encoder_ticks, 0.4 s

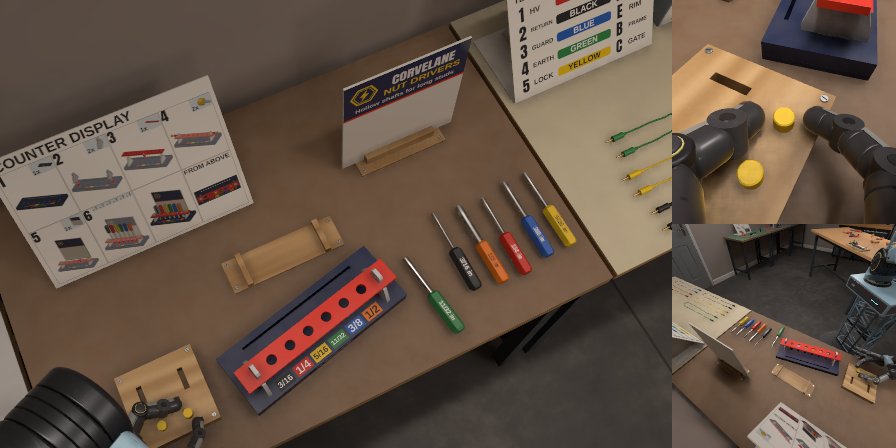R joints -66 60 19 119 -84 79 -90, 351 427 844, 83 -30 -47, -35 -94 0, 29, tips 0 -27 176, 30 122 159, 0 25 178, -30 124 157. Torso joints 558. Base. Camera 207 113 2275, 38 11 -92, 30 -95 1
1302,2730,2269,3404,1088,2944,1019,29,0,-27,176,30,122,159,0,25,178,-30,124,157,558,0,0,2048

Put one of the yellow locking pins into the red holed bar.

1303,2730,2269,3404,1087,2942,1017,20,0,-24,176,30,124,157,0,21,178,-30,125,157,558,0,0,2048
